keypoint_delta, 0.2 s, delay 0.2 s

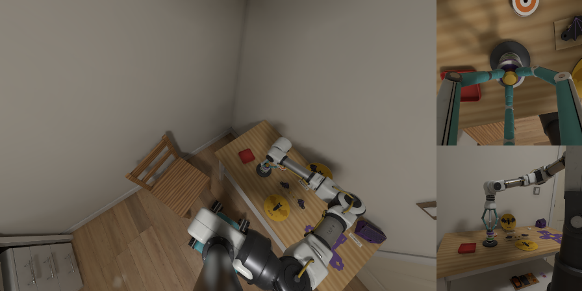R 328 1102 392, 0 100 0, -15 0 -99, 21, tips 0 -15 198, 16 9 198, -15 8 198. Base. Camera 1214, 0 90 44, 100 0 0

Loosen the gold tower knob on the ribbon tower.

R500503498483500484516500517t500514495i480488492m520493493 B500500500
